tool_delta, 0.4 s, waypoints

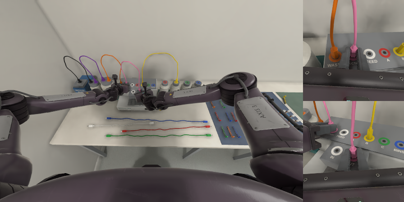R -82 527 498, -37 42 83, 91 -1 41, 14. L -191 527 572, 18 43 89, 98 0 -20, 14. Base. Head 0 52. Camera 673, 0 79 61, 100 0 0

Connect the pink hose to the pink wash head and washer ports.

R501500500500501500515 L501499499501501500512 B500500500
